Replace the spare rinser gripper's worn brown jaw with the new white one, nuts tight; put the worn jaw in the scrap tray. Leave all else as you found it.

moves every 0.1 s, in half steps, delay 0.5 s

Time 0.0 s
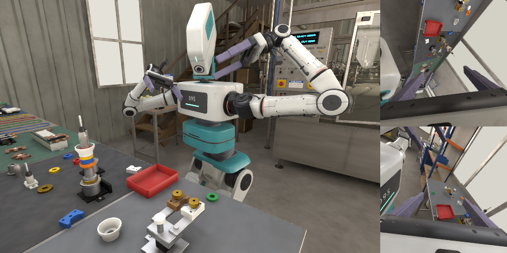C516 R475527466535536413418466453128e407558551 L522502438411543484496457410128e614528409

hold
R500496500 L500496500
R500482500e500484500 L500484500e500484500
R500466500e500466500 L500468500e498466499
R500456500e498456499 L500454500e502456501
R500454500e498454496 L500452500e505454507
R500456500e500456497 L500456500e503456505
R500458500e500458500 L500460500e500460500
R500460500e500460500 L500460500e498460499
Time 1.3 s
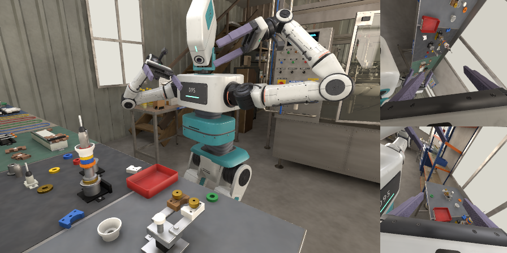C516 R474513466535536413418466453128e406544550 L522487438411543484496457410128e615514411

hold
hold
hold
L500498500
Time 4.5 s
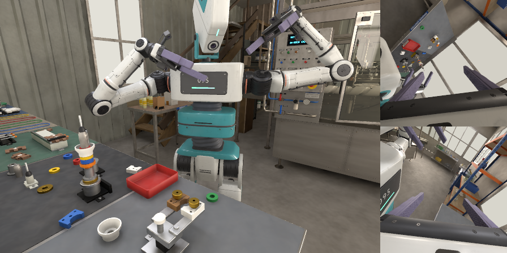C516 R507505431579536451462466414128e403535459 L562479436438543434550457425128e653505468

L434568448477560480490
L439562454480554477500
L448552462483544477500e498494496
L454550465483538477491e495482485
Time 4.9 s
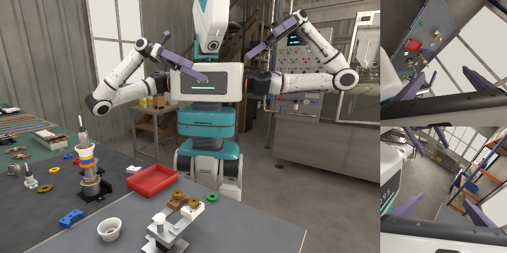C516 R507505431579536451462466414128e403535459 L556486430424539448529449419105e650519449

L454550462481538476500e454500431
L446550458481540473500e420506398
L440556456482542469492
L436564452478548465500
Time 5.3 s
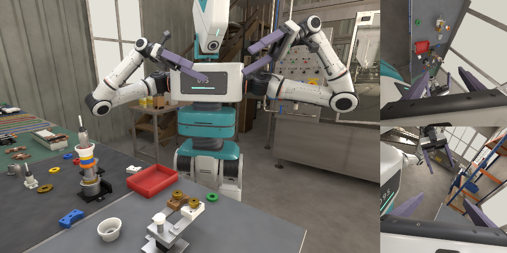C516 R507505431579536451462466414128e403535459 L542499420415547476487436424095e644529439

L431570445475556459491
L429574438473556458500e385474428
L432576435473554461492e407450451
L437574432475554462500e415438463
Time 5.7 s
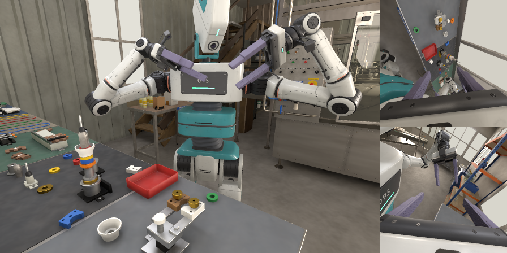C516 R507504430579536451462466414128e403535459 L530511411422562495451433443078e629529420

L440574426476552463492e410432472
L442574420477550466500e408434481
L446572416477548469493e396454488
L449570413477544472500e385472495
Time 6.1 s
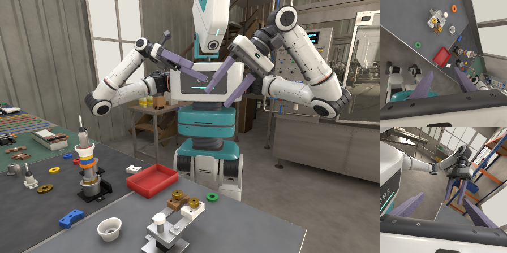C516 R507505430579536451462466414128e403535459 L516525401442581510419445480061e609526407

L450572414478542473494e381486505
L458572421481538476500
L466568433485530481500
L477558450488520489500
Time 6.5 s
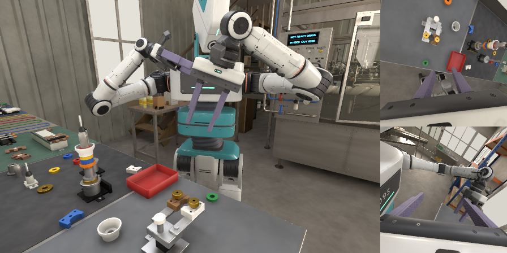C516 R507505431579536451462466414128e403535459 L502544382475596512408473529046e582510400

L485550468492512493500
L493536483494504498500
L497522495497500500500
hold
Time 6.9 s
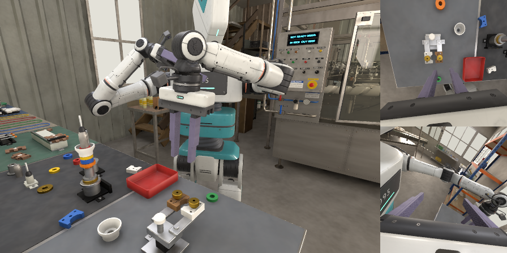C516 R507505431579536451462466414128e403535459 L492560366497600504418495557040e556509403

L501502498
hold
hold
L500508500500504500500
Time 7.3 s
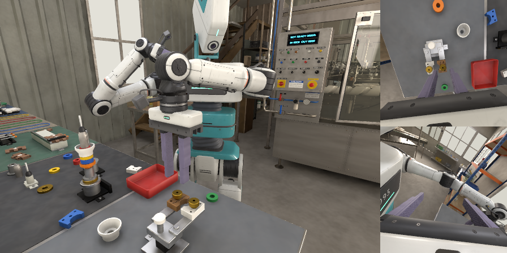C516 R507505431579536451462466414128e403535459 L490568362500600500422500562040e551511404

L498520499500510500500
L500530497500514500500
L500538497500514500500
L501538498500510500500
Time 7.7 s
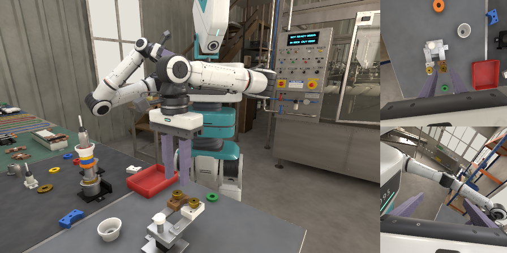C516 R507505431579536451462466414128e403535459 L490568362500600500422500562040e551512404

L500530500
L500522500
L500514500
hold
